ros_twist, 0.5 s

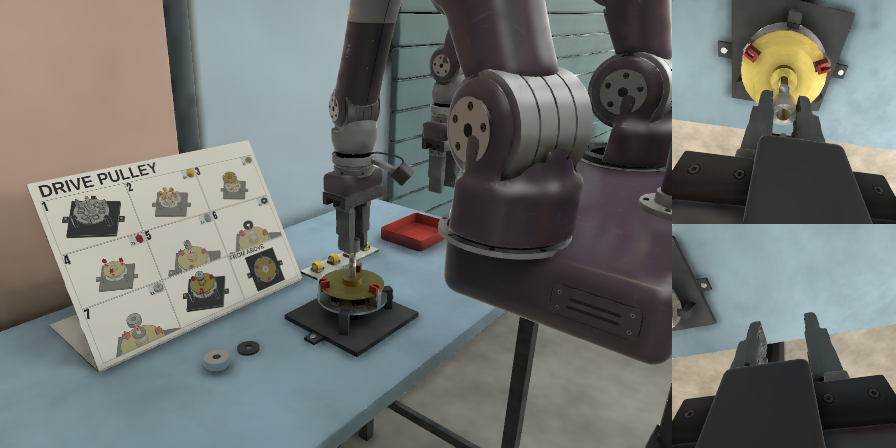R 374 -203 1037, 0 0 -100, 1 -100 0, 40. L 387 48 989, 0 0 -100, 0 -100 0, 23. Base. Camera -162 676 1344, 64 -68 -36, -73 -68 0

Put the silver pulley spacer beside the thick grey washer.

right_twist: {linear: {x: 0.000, y: 0.000, z: 0.000}, angular: {x: 0.00, y: 0.00, z: 0.00}}
right_gripper: {position: 0.040}
left_twist: {linear: {x: 0.041, y: 0.090, z: 0.017}, angular: {x: 0.00, y: 0.00, z: 0.00}}
left_gripper: {position: 0.000}
cmd_vel: {linear: {x: 0.000, y: 0.000}, angular: {z: 0.000}}
